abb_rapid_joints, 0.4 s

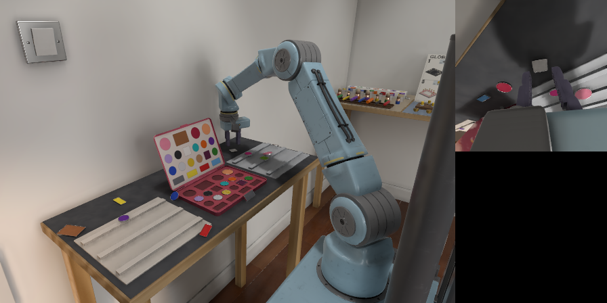R joints 26 37 10 83 -27 72 -9, 598 -193 38, 0 0 -100, -43 -90 0, 31. Torso joints 320. Camera -72 631 441, 59 -71 -38, -77 -63 -1
MoveAbsJ [25.8,36.5,9.9,82.9,-26.7,72.2,-9.5], vmax, fine, tool0;
g_MoveTo 31.2;
Set_torso [319.6];

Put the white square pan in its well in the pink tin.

MoveAbsJ [26.0,37.3,9.6,84.7,-25.2,68.8,-7.2], vmax, fine, tool0;
